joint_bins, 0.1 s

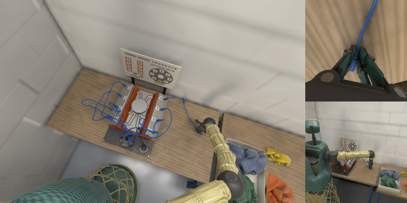R joints 85 58 54 70 102 51 -41, 750 -626 18, 1 0 -100, 77 -64 1, 15. Torso joints 824. Base. Camera 326 -241 1303, 40 6 -91, 28 -96 6

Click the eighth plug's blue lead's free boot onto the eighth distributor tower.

134 131 127 134 126 131 131 1 128 128 128 128
